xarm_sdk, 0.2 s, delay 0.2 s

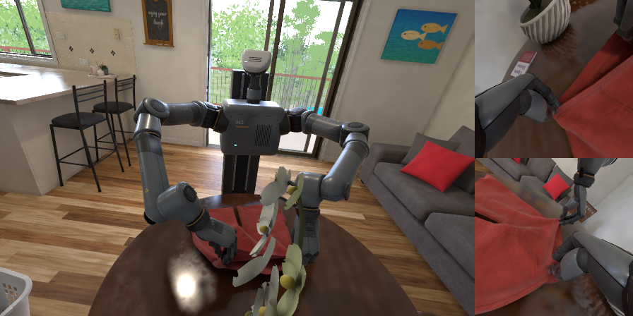R 622 -161 805, 1 4 -100, 20 98 4, 0, tips 16 43 122, 24 53 126, 6 53 124, -13 48 122. L 635 51 798, -22 2 -98, -97 10 22, 0, tips 15 -48 120, 24 -56 125, 6 -56 125, -13 -48 121. Camera 1040 -213 1327, -88 15 -45, 12 99 9
right.set_servo_cartesian([621.5, -161.2, 804.6, 177.6, -0.1, 168.5])
right.set_gripper_position(0)
right.move_thumb(16.0, 43.1, 122.2)
right.move_index(24.0, 53.3, 125.6)
right.move_middle(5.6, 52.7, 124.0)
right.move_ring(-12.6, 47.8, 121.5)
left.set_servo_cartesian([634.6, 51.2, 798.2, 167.3, -0.1, -96.0])
left.set_gripper_position(0)
left.move_thumb(15.4, -48.2, 120.4)
left.move_index(24.2, -55.7, 125.2)
left.move_middle(5.6, -55.8, 125.3)
left.move_ring(-12.6, -47.9, 121.1)

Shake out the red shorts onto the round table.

right.set_servo_cartesian([631.2, -161.5, 786.6, 179.2, -0.1, 168.5])
right.move_thumb(21.0, 71.1, 107.5)
right.move_index(21.9, 31.6, 115.0)
right.move_middle(5.6, 43.4, 119.7)
right.move_ring(-12.8, 48.1, 121.3)
left.set_servo_cartesian([646.8, 53.2, 777.6, 165.9, 0.0, -96.1])
left.move_thumb(21.2, -71.3, 107.6)
left.move_index(22.2, -34.3, 115.1)
left.move_middle(5.6, -45.5, 119.8)
left.move_ring(-12.8, -48.8, 121.1)
